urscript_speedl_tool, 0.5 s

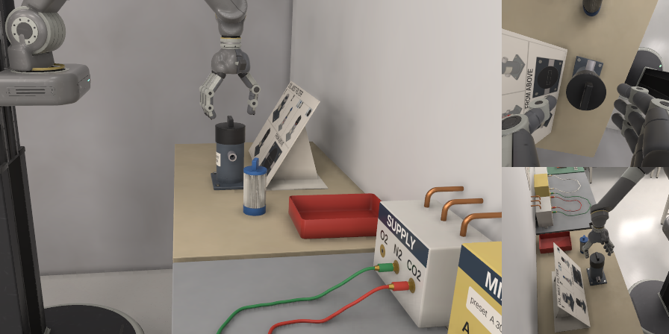R -54 280 1458, 0 100 0, -94 0 -33, 103, tips 0 -64 176, 30 63 178, 0 62 178, -30 62 178. Base. Camera 508, 1 30 95, 100 -2 0

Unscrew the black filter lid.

speedl(in_tool([0.001, 0.002, 0.103, 0.00, 0.00, 0.00]), a=5)
rq_move(99)
set_thumb([0.000, 0.005, 0.000])
set_index([0.000, -0.010, 0.001])
set_middle([0.000, -0.008, 0.001])
set_ring([0.000, -0.008, 0.001])
set_base([0.000, 0.000, 0.000])
